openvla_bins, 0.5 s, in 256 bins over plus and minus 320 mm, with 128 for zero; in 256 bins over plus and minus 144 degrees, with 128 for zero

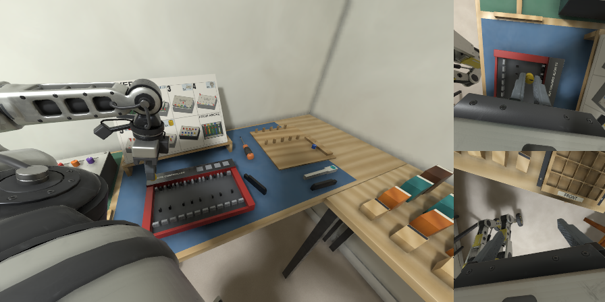R 474 260 2, 0 80 60, 77 39 -51, 110. L -210 60 422, -21 82 53, -22 -57 79, 17. Base. Head 40 37. Camera 455, 0 -80 -60

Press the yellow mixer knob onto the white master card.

128 128 128 128 128 128 255 129 128 128 128 128 128 0 112 127 132 128 128
